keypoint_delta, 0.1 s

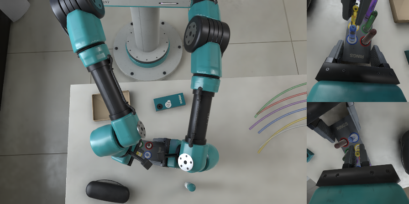R -66 853 28, 38 91 -17, -39 -1 -92, 13. L 4 890 35, -79 61 11, 15 1 99, 70. Camera 913, -1 97 24, 100 1 0

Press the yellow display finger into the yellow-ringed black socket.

R500495499495500488505500512 L499508501498500484502500514
